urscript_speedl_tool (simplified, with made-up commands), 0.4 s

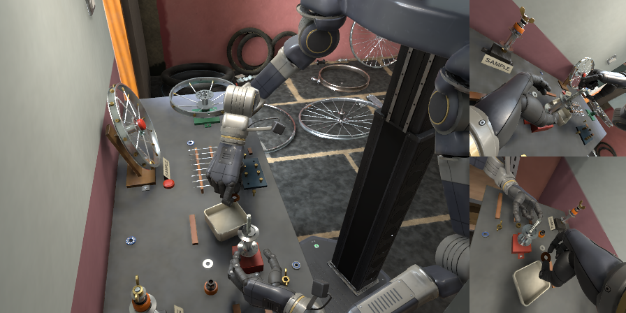R -4 648 614, 5 100 -2, -36 0 -93, 11, tips 18 29 107, 18 64 108, 7 45 62, -10 43 56, -22 42 51. L 40 697 480, -18 12 98, 98 0 18, 52, tips 15 -13 124, 23 -80 125, 6 -80 125, -10 -40 66, -22 -39 60. Base. Camera 1617, 0 64 77, 100 0 0

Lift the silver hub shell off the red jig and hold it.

right: speedl(in_tool([-0.084, -0.077, 0.193, -0.01, -0.04, -0.19]), a=5)
right: rq_move(255)
right: set_thumb([-0.002, 0.005, -0.001])
right: set_index([0.000, -0.003, -0.002])
right: set_middle([0.000, 0.000, 0.000])
right: set_ring([0.000, 0.000, 0.000])
right: set_little([0.000, 0.000, 0.000])
left: speedl(in_tool([-0.008, 0.001, 0.036, 0.00, 0.00, 0.00]), a=5)
left: rq_move(156)
left: set_thumb([0.000, -0.003, 0.000])
left: set_index([0.000, 0.013, 0.000])
left: set_middle([0.000, 0.010, 0.000])
left: set_ring([0.001, -0.001, -0.001])
left: set_little([0.002, 0.000, -0.002])
set_base([0.000, 0.000, 0.000])
